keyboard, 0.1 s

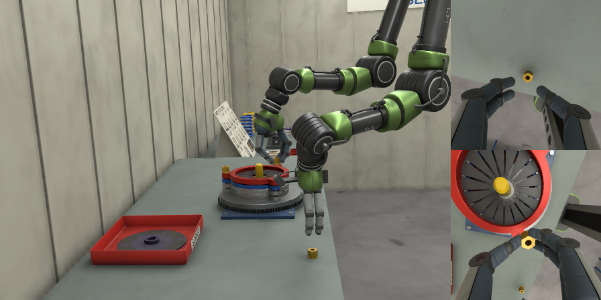R 130 353 1534, 14 99 4, 96 -14 23, 11, tips 0 -13 144, 12 12 145, -12 17 146. L 180 439 1176, 0 100 -8, 0 8 100, 34, tips 0 26 146, 12 -26 146, -12 -25 146. Base. Camera 519, -1 20 98, 100 6 0

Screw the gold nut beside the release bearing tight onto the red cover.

R> f3 s1 x11 L> x1
